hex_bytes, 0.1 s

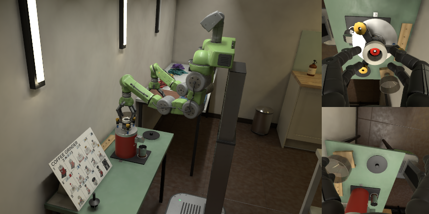R -6 824 2060, 0 100 0, 100 0 -7, 126, tips 19 -93 134, 18 94 134, -18 94 134, -18 -93 134. L -180 795 1635, 0 100 4, -97 -1 25, 54, tips 19 35 146, 18 -35 146, -18 -35 147, -18 35 146. Base. Camera 1811, 3 40 92, 100 -7 0

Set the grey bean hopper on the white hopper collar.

7706FF8828067FE84C00080080D80B8007E18188007E181880080E80A8997C77D38027DE77E92C7FB7D17FE80082A7FF8008237FD8007DC7FF800800800
